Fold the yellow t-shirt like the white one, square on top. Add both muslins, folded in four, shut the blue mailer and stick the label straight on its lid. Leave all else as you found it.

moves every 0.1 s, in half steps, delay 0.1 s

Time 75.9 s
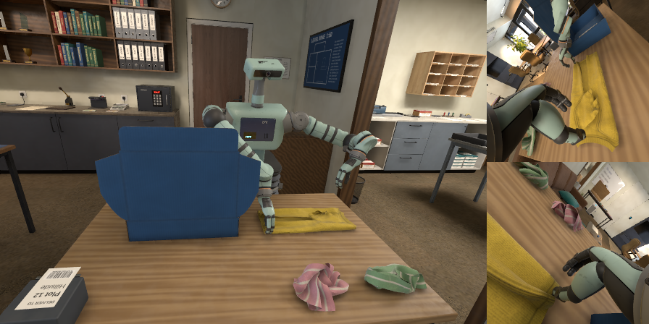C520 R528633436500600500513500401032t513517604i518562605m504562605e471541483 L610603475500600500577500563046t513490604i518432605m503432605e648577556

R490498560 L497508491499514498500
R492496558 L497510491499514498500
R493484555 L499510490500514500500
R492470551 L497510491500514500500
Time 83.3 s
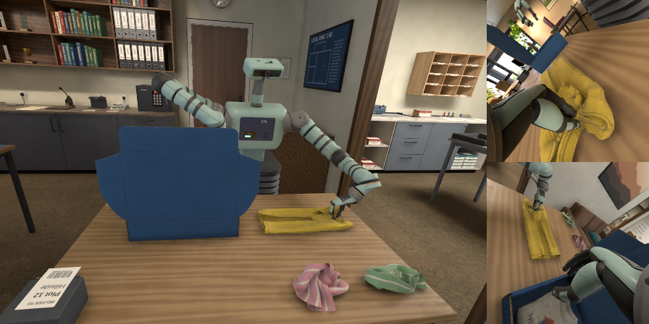C520 R491590479501600500568499426032t513517604i518562605m504562605e413511515 L603637464493600499599507513003t512472606i518457606m504457606e630595537

Lt502481494i498511496m500506498
Lt503477492i498512495m500507497
hold
hold
hold
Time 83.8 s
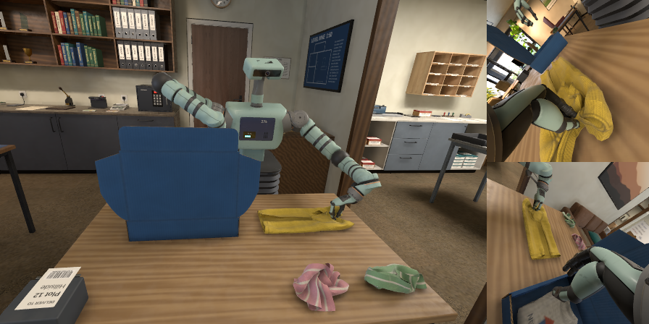C520 R491590479501600500568500426032t513517604i518562605m504562605e413511515 L604637464493600499599507513001t512472606i517458605m503458605e630595537

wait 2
L501492502
L499484503501500497500
L494472502500500494500
L490462501500500494500
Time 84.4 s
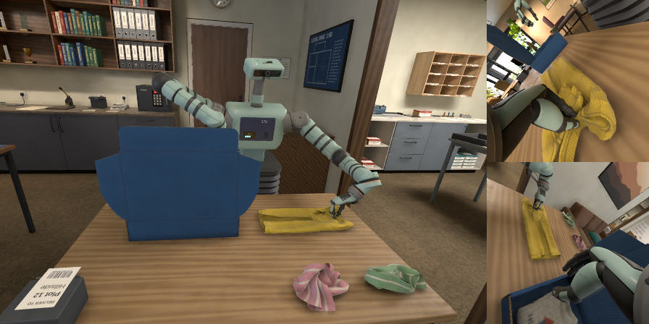C520 R491590479500600500568500426032t513517604i518562605m504562605e413511515 L604635464494600500599506513001t512471606i517458605m503458605e631594537

L488458502502500493500
L485458501502500493500
L483460499502498493500
L483462499500500494500
